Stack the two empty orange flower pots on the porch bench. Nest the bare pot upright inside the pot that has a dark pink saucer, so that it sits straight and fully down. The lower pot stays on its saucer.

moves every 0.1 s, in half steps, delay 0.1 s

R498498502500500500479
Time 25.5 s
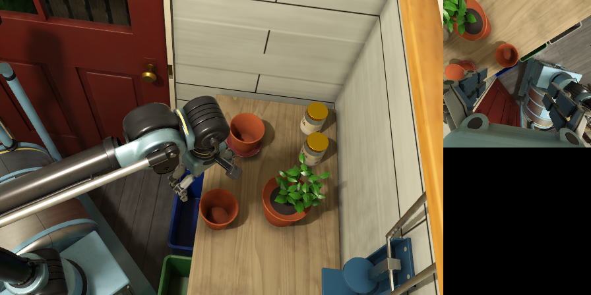C561 R502731357499600501422500438120

R500510500
R500530498500500498460
R503554494503500494460
R504568490505500493460
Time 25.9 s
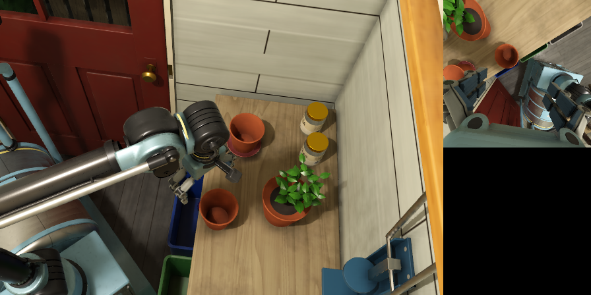C561 R503736356501600501422501438120

R506582489505500493500
R508590489505500493460
R508596491505500493462
R508596491506500491500
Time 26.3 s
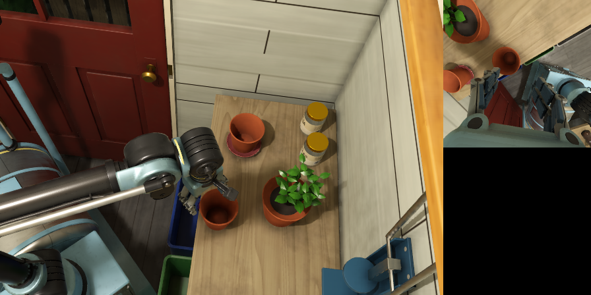C561 R504755353506600506422508438069

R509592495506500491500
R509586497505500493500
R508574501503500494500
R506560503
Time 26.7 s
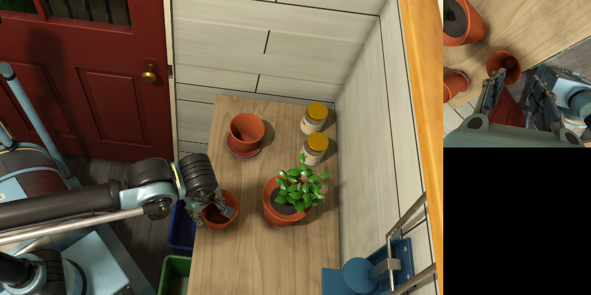C561 R506773352511599509423514438056

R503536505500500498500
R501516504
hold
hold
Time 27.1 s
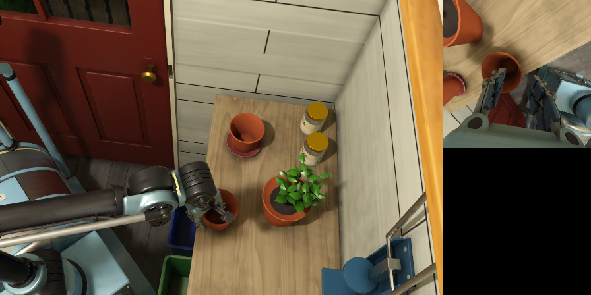C561 R507778352512599509423515438056

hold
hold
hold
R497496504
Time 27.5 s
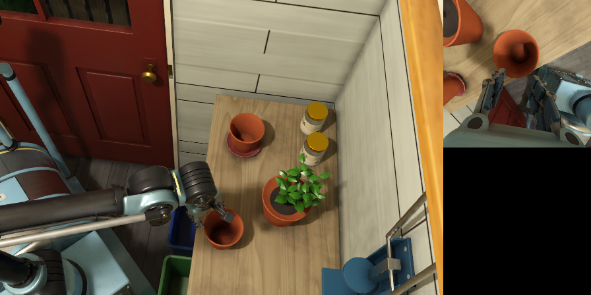C561 R506778352512599509423515438056

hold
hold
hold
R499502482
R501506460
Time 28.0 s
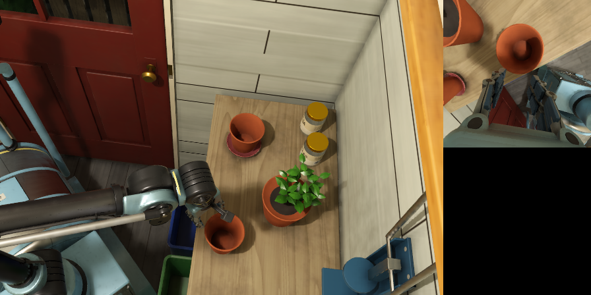C561 R506777352512599509423515438056

R500508437
R503512432
R504528440
R507546459
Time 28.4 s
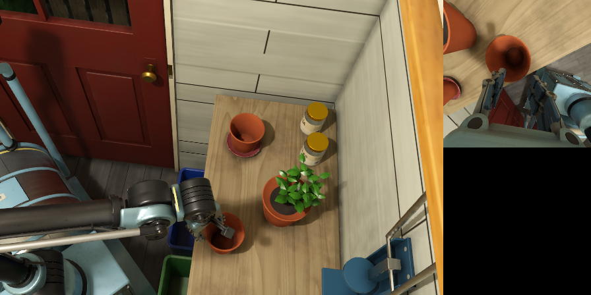C561 R507780340512599510423515438056

R507554483
R506550499
R503538507
R503526505
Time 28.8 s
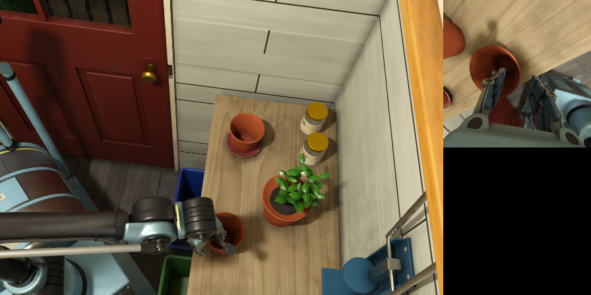C561 R508790336512599510423515438056

R501512504
hold
hold
R498498502500500498460
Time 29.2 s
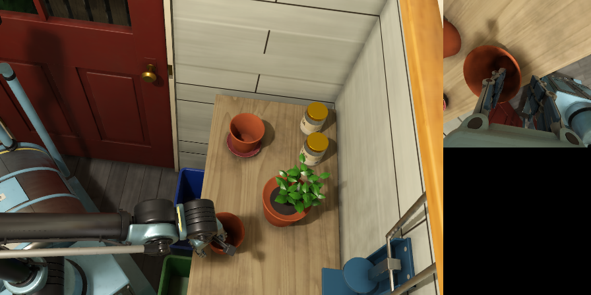C561 R509793337512599510423515438056

R498498502500500498460
R498498502500500500460
R500498502500500500468
hold
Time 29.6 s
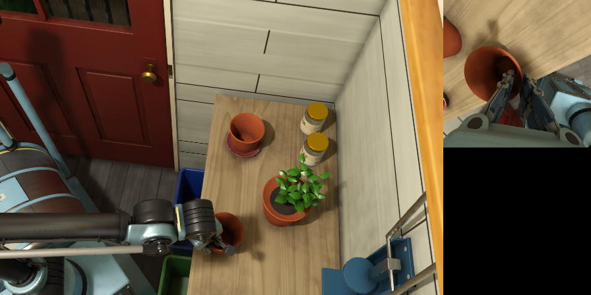C561 R509793337512599510423516438014

hold
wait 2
R500484502
R500464502
R498442502
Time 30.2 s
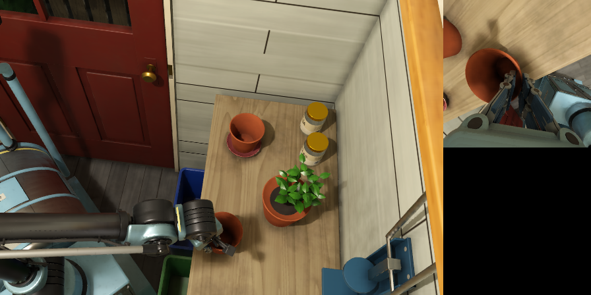C561 R509791336512599510423516438013

R497422504
R499404506
R500392514
R505396533
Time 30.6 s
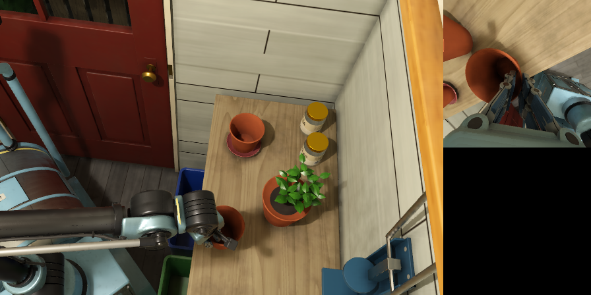C561 R509775337512599510423515438013

R511406557
R517430580
R522452599502500498500
R524476609
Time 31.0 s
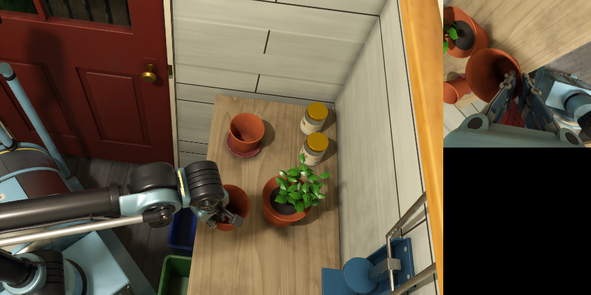C561 R511758349512599509423515438013

R524490613
R523498615
R525500616
R526500614
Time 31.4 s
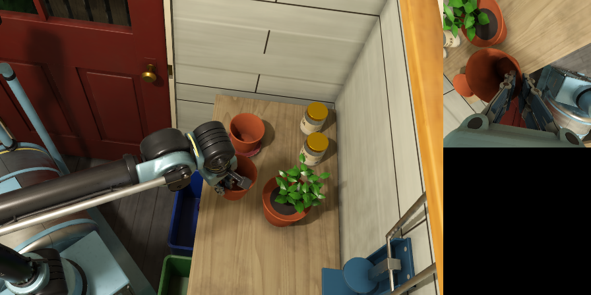C561 R517756371513599509423516439013

R524500613
R524500613
R523500615504500499500
R526500614
